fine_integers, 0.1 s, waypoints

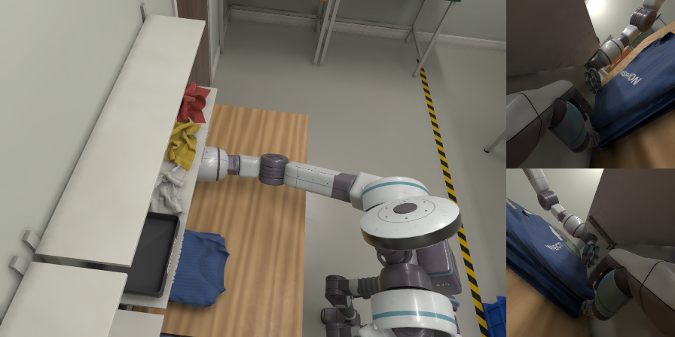R 976 -129 848, 24 57 -79, -6 82 57, 34, tips 21 31 153, 30 85 154, 6 85 154. L 976 124 852, 27 -49 -83, -4 85 -52, 34, tips 21 -31 153, 30 -85 154, 6 -86 154. Base. Camera 585 519 2194, 1 -59 -81, -99 -10 7
97584,-12866,84824,202,27514,8811,3392,2077,3074,15341,3025,8500,15423,580,8511,15433,97558,12406,85161,-1653,27824,-7714,3383,2132,-3136,15296,2964,-8541,15440,576,-8577,15446,0,0,0

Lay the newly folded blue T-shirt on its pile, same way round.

97188,-13912,85324,203,27514,8800,3839,2177,2827,15342,3025,8739,15423,580,8745,15433,97405,13898,85161,-1694,27886,-7476,4336,2141,-2429,15376,2964,-8782,15441,580,-8598,15444,-30,-6,1
